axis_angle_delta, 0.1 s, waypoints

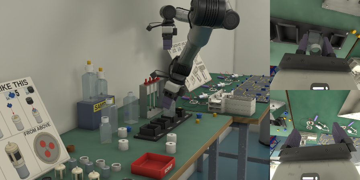R 196 -193 282, 0 0 -100, 0 -100 0, 94. L 164 234 84, 32 -12 -94, -35 -94 0, 41. Base. Camera 65 1759 479, 15 -96 -21, -99 -15 -2

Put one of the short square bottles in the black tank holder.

right position: 0.0 -0.1 0.0
left position: 0.0 0.0 -1.5; rotation: 0.05 0.01 -1.00 0.5; gripper: 3.5
base: 0.0 0.0 0.0
